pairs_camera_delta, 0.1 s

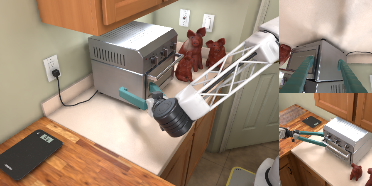R -8 -14 1075, -27 -22 94, -96 16 -23, 116. Camera 1641, 0 -83 -56

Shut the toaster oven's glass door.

position x=+7 y=+10 z=-18
